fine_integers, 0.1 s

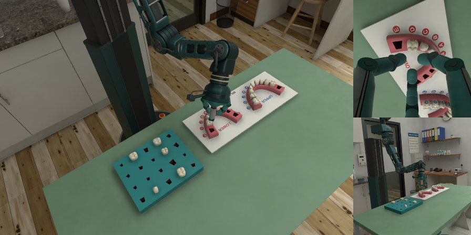R 476 -103 100, -6 2 -100, -30 95 4, 22, tips 0 -20 152, 17 10 151, -17 10 152. Base. Camera 702 -605 776, -39 48 -78, 83 56 -7
47563,-10263,9987,4702,-30509,-436,2222,0,-1985,15155,1658,957,15142,-1666,962,15152,0,0,0

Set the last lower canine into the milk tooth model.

47810,-16348,9984,5434,-29999,-793,2473,0,-2067,15256,1858,1015,15201,-1851,1011,15211,-2,2,-2
